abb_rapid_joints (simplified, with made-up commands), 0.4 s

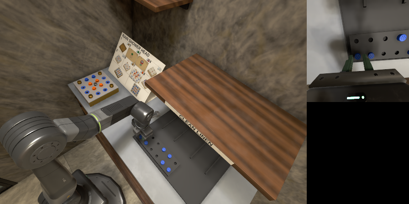R joints 0 22 90 0 68 10, 490 -68 44, 0 0 -100, -17 -98 0, 30. Torso joints 290. Base. Camera 216 -278 803, 52 32 -79, 63 -77 10
MoveAbsJ [0.3,21.8,90.1,-0.1,67.9,9.7], v10, fine, tool0;
g_MoveTo 29.5;
Set_torso [290.4];
Set_base [0.0,0.0,0.0];

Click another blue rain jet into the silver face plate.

MoveAbsJ [0.3,22.5,91.2,-0.1,66.2,9.8], v30, fine, tool0;
g_MoveTo 0.0;
